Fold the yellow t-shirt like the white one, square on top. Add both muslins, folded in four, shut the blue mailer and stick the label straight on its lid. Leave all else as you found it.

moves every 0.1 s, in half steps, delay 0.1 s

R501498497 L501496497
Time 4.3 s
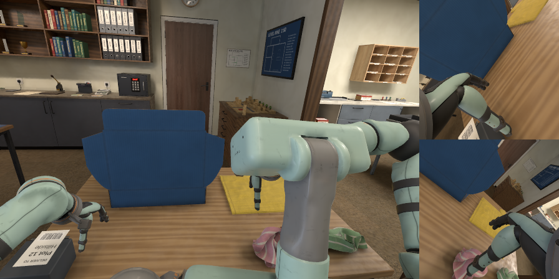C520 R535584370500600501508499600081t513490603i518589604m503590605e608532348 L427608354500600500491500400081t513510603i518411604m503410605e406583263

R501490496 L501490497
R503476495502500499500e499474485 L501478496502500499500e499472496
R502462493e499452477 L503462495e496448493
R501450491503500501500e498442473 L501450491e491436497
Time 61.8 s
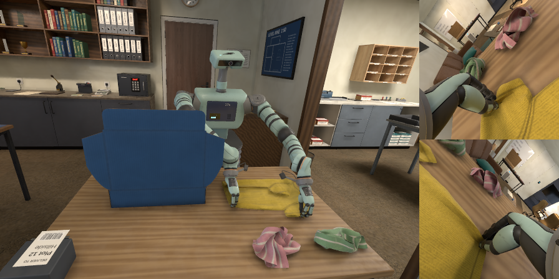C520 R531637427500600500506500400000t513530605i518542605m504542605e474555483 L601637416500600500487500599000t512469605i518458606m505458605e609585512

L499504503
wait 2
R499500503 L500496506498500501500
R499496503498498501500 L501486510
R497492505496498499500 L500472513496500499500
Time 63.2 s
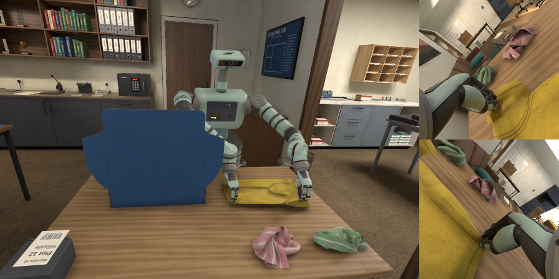C520 R531633430501599490510490401000t514531605i518542605m504541605e471549483 L600623425501599488487512598000t512469605i518457606m505458606e622588522

R497488511489498499500 L495472535491500499500
R497488511489498499500 L495474535491500499500
R498490513489500499500 L493476536491500499500
R496492514489500499500 L492478540491500499500
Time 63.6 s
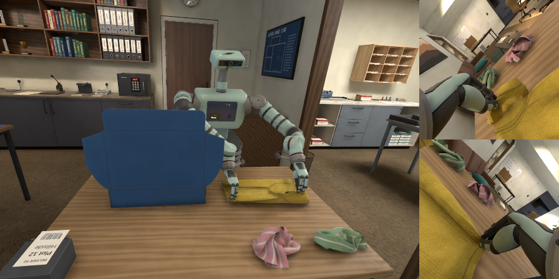C520 R531631432502598482512482402000t514531605i518542605m504541605e470547483 L600618432502598481487519597000t512469605i518457606m505458606e628589529

R496492514491498499500 L492480540491500499500
R497492511493498498500 L494484534493500498500
R499494509493498498500 L496488525496502499500
L496492514
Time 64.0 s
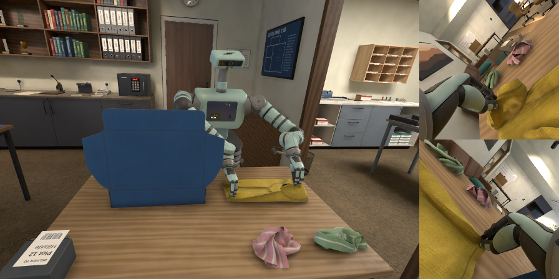C520 R531629434503597475512475404000t514531605i518542605m504541605e470546483 L599614440503597475487525596000t512469605i518457606m505458606e632591535

hold
L497498503500500500500
hold
hold
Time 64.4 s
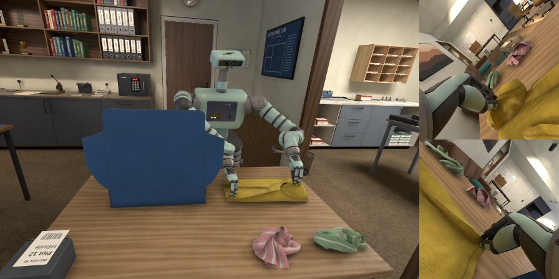C520 R531629434504597474513474404000t514531605i518542605m504541605e470546483 L598614441503597475488526596000t512469605i518457606m505458606e633591537

L498496501
hold
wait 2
R497498505496502501500 L497498511496500499500
R498498507494504502500e527492504 L494498521491500499500
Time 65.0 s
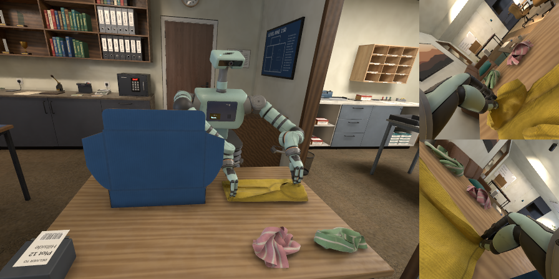C520 R531629434503597474513474404000t514531605i518542605m504541605e470546483 L598614441503597474488526596000t512469605i518457606m505458606e633591537

R497498511491506503500e545480508 L494500532487500498500
R498498513487508504500e552478512 L494504538485500499500
R497498511487508504500e555486513 L494506540485498499500e511518539
R497498509487508504500e551488515 L492508540484500497500
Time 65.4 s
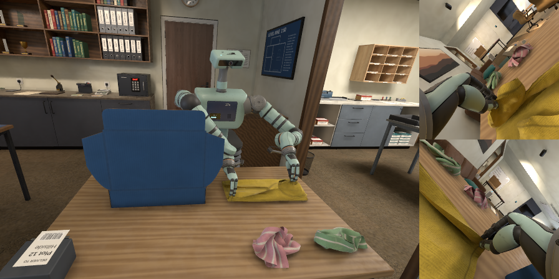C520 R530630436500594466509467406000t514531605i518542605m504541605e478542485 L597615447504593465488536593000t512468605i518457606m505458606e635594544

R497498511487510504500e547498514 L491510537482500497500
R498498513487510504500e540506512 L491510537482500497500
R497500511487508506500e535510511 L491510537484500497500
R497500511485508507500 L492512534484500497500
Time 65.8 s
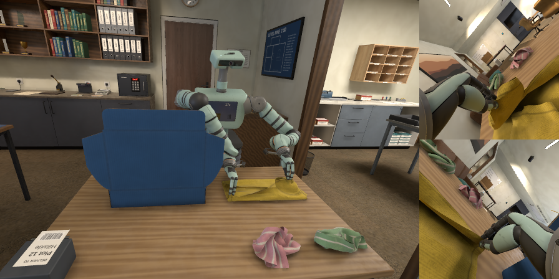C520 R530630438494590457504458410000t514531605i518542605m504541605e487540488 L596618455506588453489547587000t512468605i518457606m505458606e636599553

R498500513485508505500 L494516532482500497500
R498502513487508504500 L494518534482500497500
R498502513487510504500 L496522531482500497500
R497502511487510506500 L495524529482500497500
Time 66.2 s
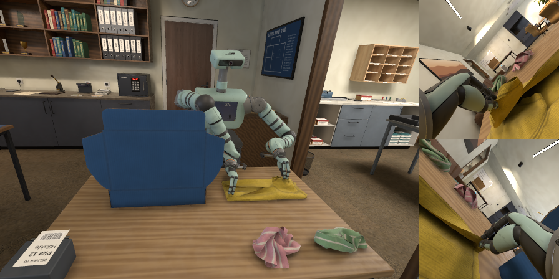C520 R530630439488585449500448414000t514531605i518542605m504541605e495542490 L595621461508581442489559580000t512468605i518457606m505458606e635604564

R497504511487508506500 L495526529482500497500
R498504513487508504500 L494526527483500499500
R497502511489508504500 L495522523487500498500
R497502509492506503500 L497516516491500497500
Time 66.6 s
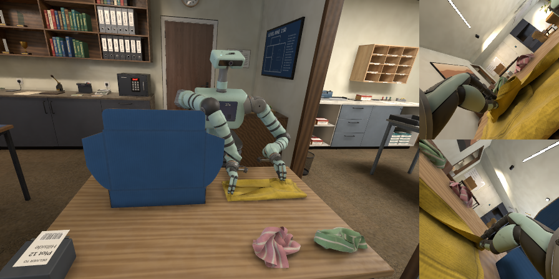C520 R530631442482579442497440420000t514531605i518542605m504541605e501546494 L595628467509573432490568572000t512468605i518457606m505458606e631610575

R497500505 L496508508
L497500503498500501500
Le505496496
hold
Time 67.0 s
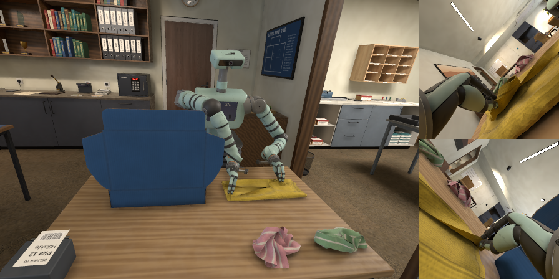C520 R529632442480578440496438421000t514531605i518542605m504541605e503548495 L594629468509571430490571570000t512468605i518457606m505458606e628613578

hold
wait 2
L500496500
L499498498
hold
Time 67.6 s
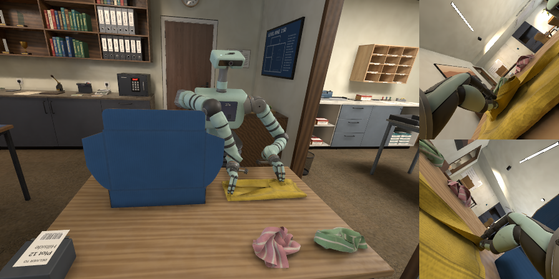C520 R529632442480578440496438421000t514531605i518542605m504541605e503548495 L594629468509571430490571570000t512468605i518457606m505458606e629612578

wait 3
Rt502524489i497484492m500495496 Lt503475488i498517492m499508495
Rt500509496i499498498m500505500 Lt502490495i499503498m499497498
Rt499492499i500514500m500513500 Lt501508499i500485501m499485499
Rt499486500i499518501m500517501 Lt501515500i500482500m499481500
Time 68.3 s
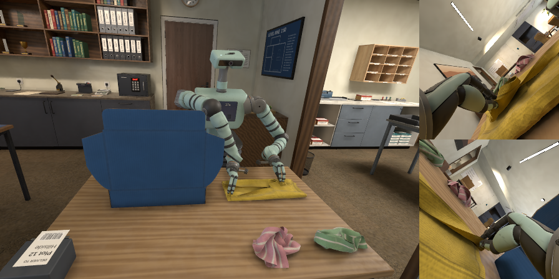C520 R529632442480578440496438421000t514532604i519543606m503541604e503548495 L594630468509571430490571570000t512468605i518457606m504457605e629612578

Rt500483500i499520499m501518500 Lt501518500i500480499m499483500
Rt500489501i499511500m500512501 Lt500512500i500490498m500491500
Ri500504499m500506500 Lt500505500i500497499m500497500
Rt500499500m500501500
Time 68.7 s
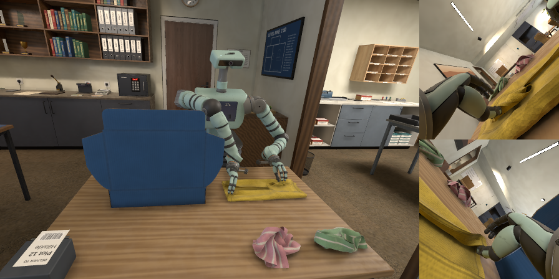C520 R529632442480578440496438421031t513518604i518562605m504561605e503548495 L594630468509571430490571570032t513483604i518438605m503438605e629612578

Ri500499500 Lt500499500
Rt500501500 Lt500499500m500501500
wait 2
R497496503502500499500 L499496503502500499500
R498496507506500498500 L497494505506500500500
R497496511512498498500 L496494508515500501500
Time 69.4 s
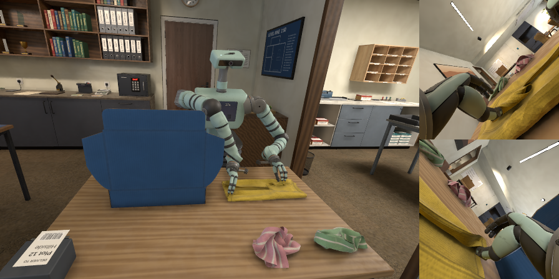C520 R529632442480578441496439421032t513517604i518562605m504562605e503548495 L595630468509571430491570571032t513483604i518438605m503438605e629612577

R496494514518496496500 L495496510522500503500
R495492516519498494500 L496496512526500502500
R494492519519498494500 L494496515526500502500
R496494518520496496500 L495496516527500504500
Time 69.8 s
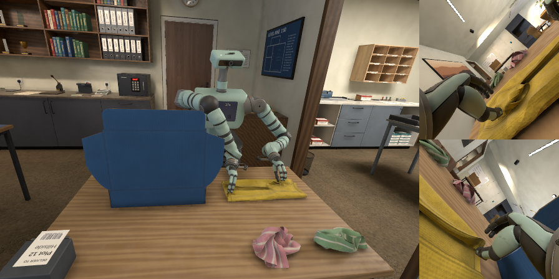C520 R529631445483585450496448414032t513517604i518562605m504562605e499543493 L594630470508581442489559580032t513483604i518438605m503439605e632609575

R496492518522496495500 L496496518527500504500
R494490519522496495500 L494496521526500502500e518478477
R496488520520494496500 L494498521526500502500e516478478
R496488520519494494500 L493498523528500503500
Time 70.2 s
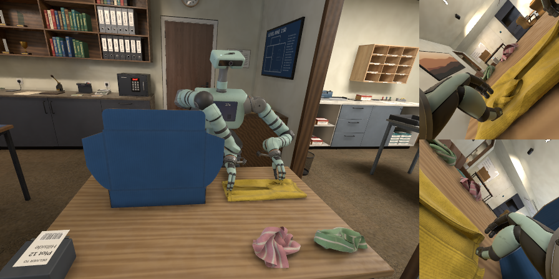C520 R528631450487592463497463407032t513517604i518562605m504562605e492538490 L593630474506591459488542590032t513483604i518438605m503439605e636605571

R494486521519494494500 L494498527528500503500
R494486521520494496500 L493498530526500502500
R494484521518494496500 L494496532522500503500
R497482522513494496500 L495496535520500504500
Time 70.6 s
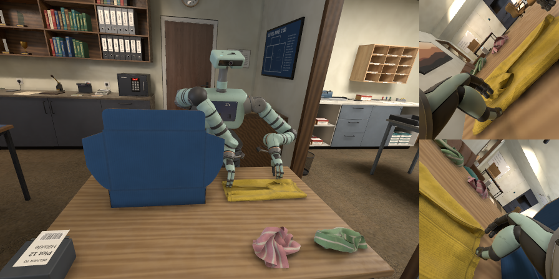C520 R528629454492597477500477403032t513517604i518562605m504562605e485533488 L592631480504597478488522597032t513483604i518438605m503439605e638601568

R497478522511494496500 L494494540518500503500
R497476522511492496500 L494492538515502501500
R495474523511492496500 L496488531513504500500
R494472521511494496500 L497482524511508501500
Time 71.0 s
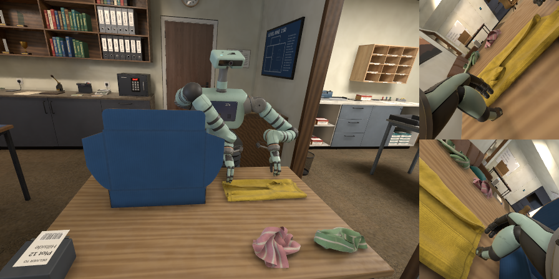C520 R528625459496599486505486401032t513517604i518562605m504562605e479529488 L591630489501600491488509599032t513483604i518438605m503439605e640599569

R496472520511494496500 L500472519506510500500
R498470520512494498500 L503462516504512501500
R498470520512494498500 L507456515504512501500
R497470518509492497500 L508452512504512499500
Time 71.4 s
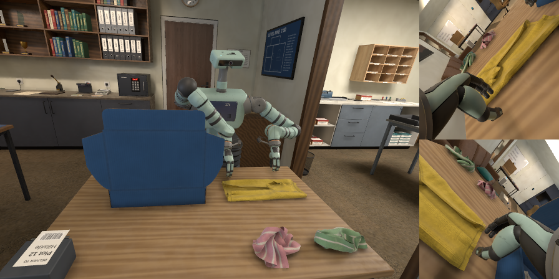C520 R527619464498600494510494401032t513517604i518562605m504562605e473523488 L591625493501600497495503600032t513483604i518438605m503439605e644593569

R497470516508492497500 L509452508504512499500
R499470515504492499500 L510456505503512501500
R501472515502492499500 L512460504503512501500
R501472515500490500500 L514462504502510499500
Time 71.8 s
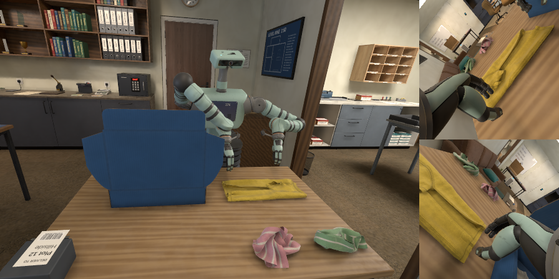C520 R527613467500600500515500401032t513517604i518562605m504562605e469519489 L594615495500600499504501600032t513483604i518438605m503439605e649583569

R503470514500490500500 L514464504500510500500
R503470514500490500500 L516464503500510500500
R503470514500490500500 L518464503500510500500
R504468513500490500500 L520464504500512500500
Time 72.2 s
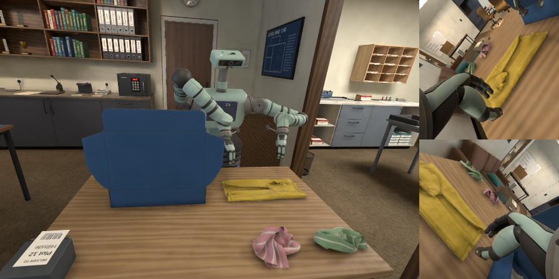C520 R528607470500600500523500403032t513517604i518562605m504562605e467514491 L597608495500600500512500599032t513483604i518438605m503439605e652574572

R506468513500490500500 L520464504500512500500
R506468513500492500500 L522466501500510500500
R506468511500492500500 L525466500499510498500
R508466510500490500500 L527466499500510500500
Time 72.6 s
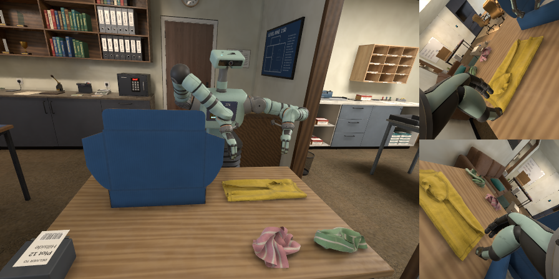C520 R530601473500600500529500404032t513517604i518562605m504562605e465510494 L602600496500600500521500598032t513483604i518438605m503439605e653566576

R508468510500490500500 L527466499500510500500
R507470508500492500500 L523472499500510500500
R506476504501494497500 L518478498499508498500
R503484503501496497500 L513484500
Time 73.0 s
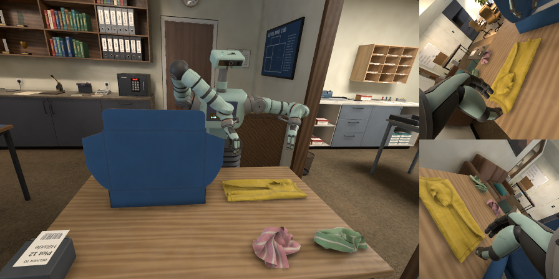C520 R532594474499600500536500407032t513517604i518562605m504562605e463506496 L608594495500600500529500596032t513483604i518438605m503439605e654563579

R499492503500498500500
L499496503500500500500
hold
hold
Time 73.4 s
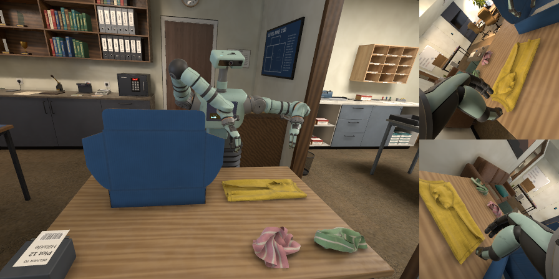C520 R533593474500600500538500407032t513517604i518562605m504562605e462505497 L610593495500600500530500595032t513483604i518438605m503439605e654562580

hold
R497500486500502500500 L497498497500504500500t500504500i500497500m500496500
R498504467500504500500 L497498492500506500500t500507500i500493500m500493500e500510487
R498510450500506500500 L497500486500510500500
R499514439500510500500 L498502482500514500500
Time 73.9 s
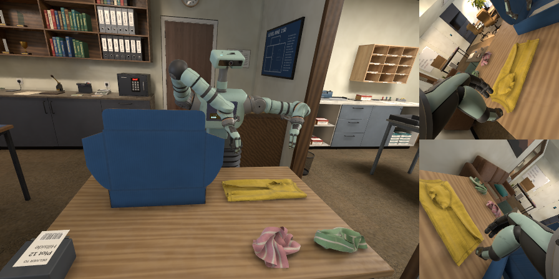C520 R533593471500600500537500407032t513517604i518562605m504562605e463506496 L610593494500600500533500595038t513486604i518436605m503435605e654563578

R498516437499510498500 L498502482500514500500
R497520440499510498500 L497502484500514500500
R496522444497510499500 L497502484500514500500
R496526449497510499500 L499504484500514500500
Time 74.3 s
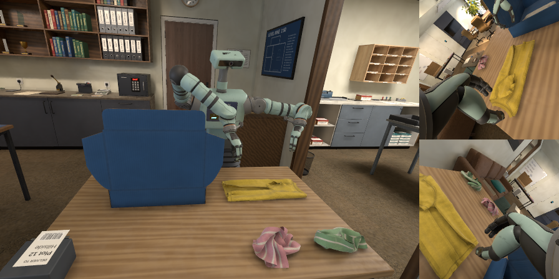C520 R533598457500600501530501405032t513517604i518562605m504562605e464512492 L610594490500600500542500591046t513490604i518432605m503432605e654565574

R496528451498510501500 L499504484497514499500
R496530455500510500500 L497504484498514501500
R495532460499510498500 L497504484500514500500
R494534462497510499500 L497504486500514500500
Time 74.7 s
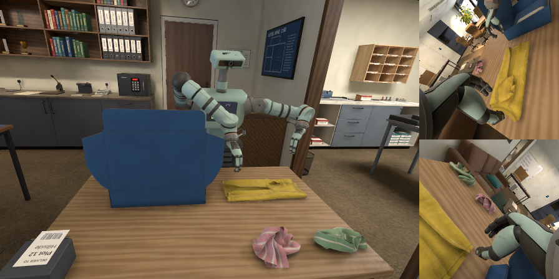C520 R532604446500600501522501403032t513517604i518562605m504562605e467520489 L610596485500600500552500585046t513490604i518432605m503432605e653568569

R491534467498510501500 L497506486500514500500
R491534473500510500500 L497506486500514500500
R492538475499508498500 L497506486500514500500
R491544478497504499500 L497506486499514498500
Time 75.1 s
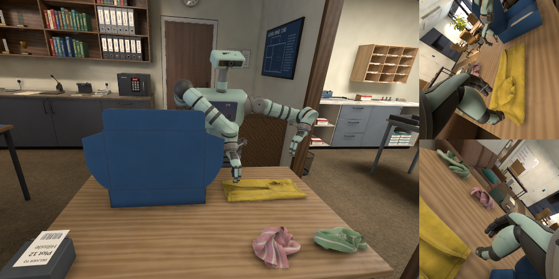C520 R531613438500600501515501401032t513517604i518562605m504562605e470527486 L610598482500600500561500579046t513490604i518432605m503432605e652571565

R489550480 L497506486499514498500
R488556483 L498508488500514500500
R490554489 L496508489500514500500
R492548496 L498508488500514500500
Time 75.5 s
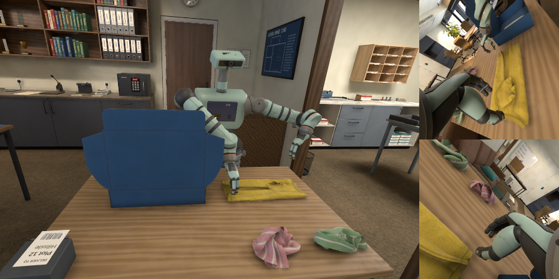C520 R530624433500600500513500401032t513517604i518562605m504562605e471537484 L610600478500600500570500572046t513490604i518432605m503432605e650574560

R494534519 L498508488500514500500
R491518543 L497508491498516501500
R489506556 L497508491498516501500
R490500560 L497506491500514500500
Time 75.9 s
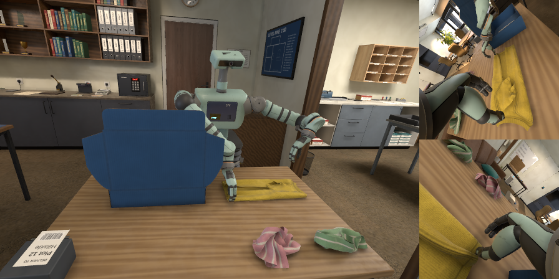C520 R528633436500600500513500401032t513517604i518562605m504562605e471541483 L610603475500600500577500563046t513490604i518432605m503432605e648577556

R490498560 L497508491499514498500
R492496558 L497510491499514498500
R493484555 L499510490500514500500
R492470551 L497510491500514500500
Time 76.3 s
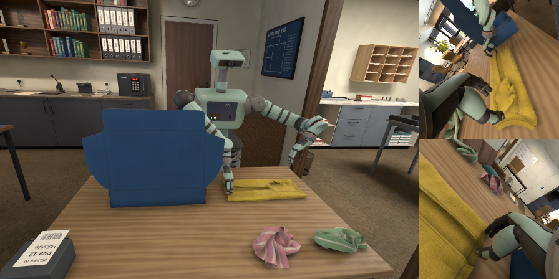C520 R527633449501600499513499401032t513517604i518562605m504562605e470538484 L610605473500600500584500554046t513490604i518432605m503432605e647579552

R492460545503496501500 L497508492500514500500
R492454539503492501500 L497508492500514500500
R488450533500488500500 L497510492499514498500
R483450531500484500500 L497512492499514498500
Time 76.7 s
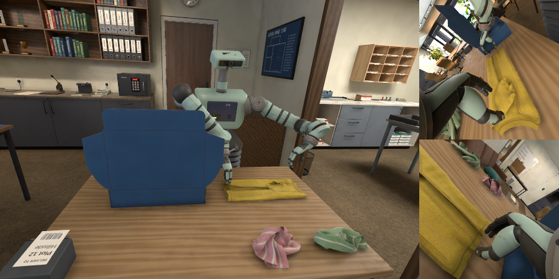C520 R525625459500600500516500401032t513517604i518562605m504562605e467529485 L610608470499600500589500545046t513490604i518432605m503432605e644581548

R480448530500482500500 L497510491500514500500
R478446528500482500500 L497512491500514500500
R475444525501482502500 L497514492500514500500
R472446524503484501500 L498512494499514498500
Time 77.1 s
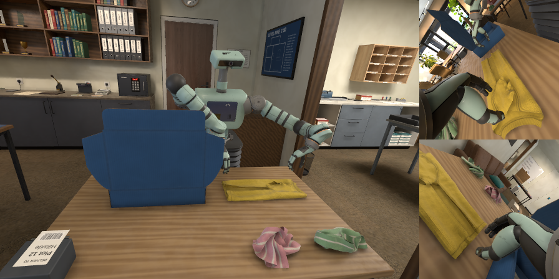C520 R521614465500600499529499404032t513517604i518562605m504562605e460520489 L610612468500600501594500535046t513490604i518432605m503432605e642582544

R470450525502484499500 L496514495499514498500
R470454523500482500500 L496516493498514501500
R468458523500482500500 L498516494498514501500
R466462524500482500500 L497516497500514500500
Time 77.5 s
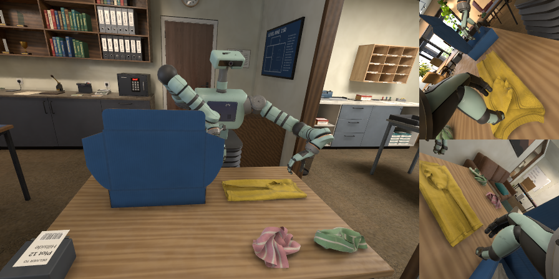C520 R515604470500600499541499409032t513517604i518562605m504562605e449511494 L609616466500600500597500524046t513490604i518432605m503432605e639584540

R463466521500482500500e454474532 L497516499499514498500
R458468520502484499500e448478534 L498518501499512498500
R453470522502484499500e431498533 L498518501500508500500
R448474521500482500500e419512535 L498520501
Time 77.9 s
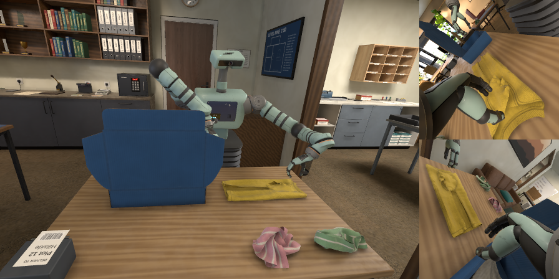C520 R508596474500600500553499415032t513517604i518562605m504562605e437505502 L609620465500600500599500514046t513490604i518432605m503432605e637585538

R443478519501482502500e416520540 L499522503499500498500
R442478515501484502500e420524545 L499522503
R454482513500486500500e440518541 L499518503
R468488511500490500500e459516528 L499512503
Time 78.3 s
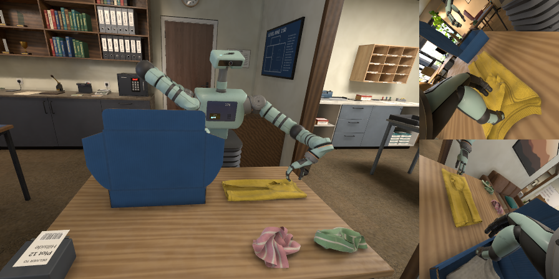C520 R496591478500600500564500423032t513517604i518562605m504562605e418509511 L609626465500600500599500513046t513490604i518432605m503432605e635588537

R483494506500494500500e479510513 L499506503
hold
hold
hold
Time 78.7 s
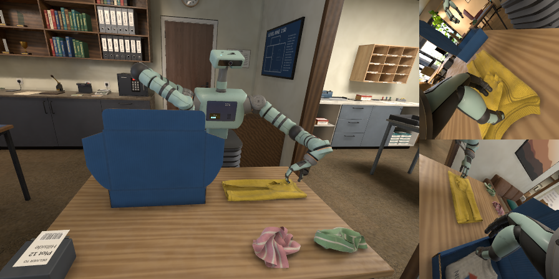C520 R491590479501600500568499426032t513517604i518562605m504562605e412511516 L609628465500600500599500513046t513490604i518432605m503432605e635589538

L501502502501500502500
L501508502
L501514502499500504500
L501518502497500505500
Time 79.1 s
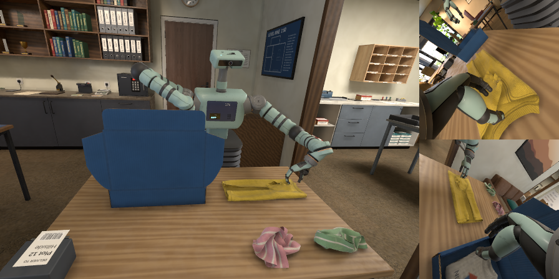C520 R491590479500600500568500426032t513517604i518562605m504562605e413511516 L609629465499600501599501513046t513490604i518432605m503432605e634589537

L501520502497500505500
L501520502500500506500
L501516502499500504500
L501510502499500503500
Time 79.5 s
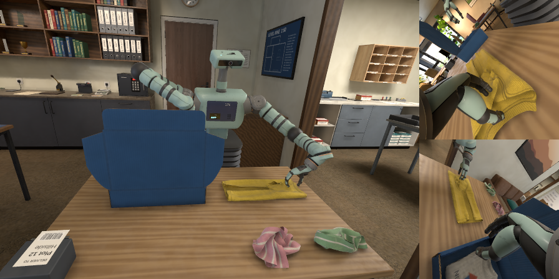C520 R491590479500600500568500426032t513517604i518562605m504562605e413511516 L610634465495600500599505513046t513490604i518432605m503432605e633592538

L499504503
hold
hold
hold
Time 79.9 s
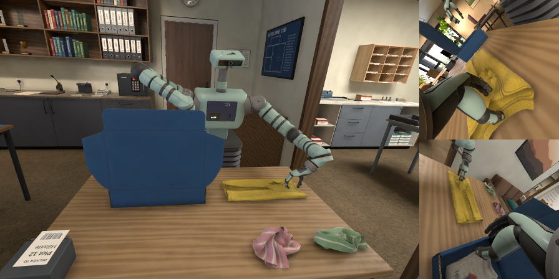C520 R491590479500600500568500426032t513517604i518562605m504562605e413511516 L610636465493600499599507513046t513490604i518432605m503432605e632593538

hold
L500498500
L498500501
L499500503
hold
L499500503
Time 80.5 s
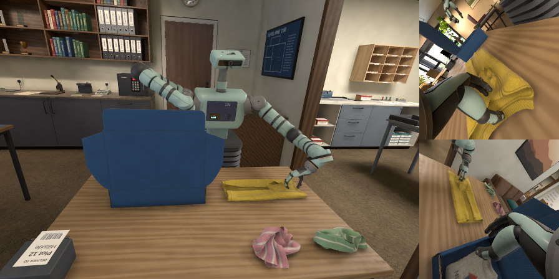C520 R491590479500600500568500426032t513517604i518562605m504562605e413511516 L610637465493600499599507513046t513490604i518432605m503432605e632593538

hold
hold
L501498502
L501500502
Li500500501m500499501
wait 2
L496500501t500494500i500505500m500505500
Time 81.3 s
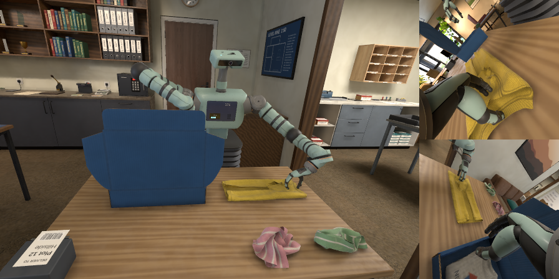C520 R491590479500600500568500426032t513517604i518562605m504562605e413511516 L610637465493600499599507513046t513490604i518432606m503431605e632593538

L494500500
L492500501500500500500i500505500m500505500
L492500501t500496500i500506500m500505500
L492500501t500496500i500506500m500505500
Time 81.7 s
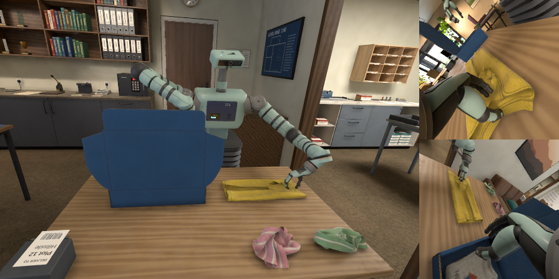C520 R491590479500600500568500426032t513517604i518562605m504562605e413511516 L609637465493600499599507513037t513485604i518436606m503436605e632594538

L492500501i500506500m500505500
L492500503t500497500i500506500m500505500
L492502503t500496500i500506500m500505500
L492502501i500506499m500504500
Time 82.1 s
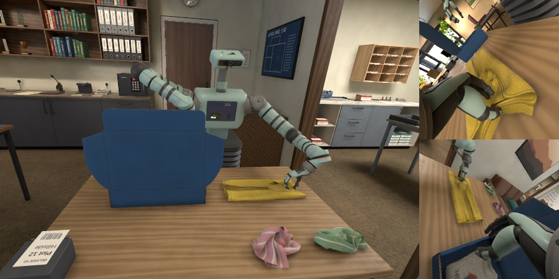C520 R491590479500600500568500426032t513517604i518562605m504562605e413511515 L607637465493600499599507513027t513482604i518442606m504442605e631594538

L492500501t500496500i500506499m500504500
L492502501t500496500i500506500m500504500
L492502501t500496500m500504501
L492500503t499496500i500504500m500503501
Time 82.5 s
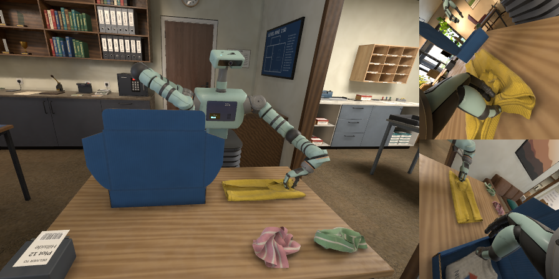C520 R491590479500600500568500426032t513517604i518562605m504562605e413511515 L605637465493600499599507513017t513478604i518448605m504448604e631594537

L492502501t500495500i500505500m500504501
Lt500495500i500505500m500504500
L496502501t500494500i500505500m500504500
Lt500494500i500505500m500504501
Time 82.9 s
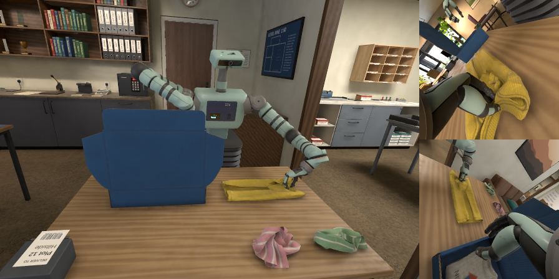C520 R491590479500600500568500426032t513517604i518562605m504562605e413511515 L604637464493600499599507513008t513474605i518454605m504453605e630595537

L499504503t500493500i500506499m500504501
Lt501492499m500505500
Lt501494498i500502499m500501499
Lt501487496i499507497m500504498
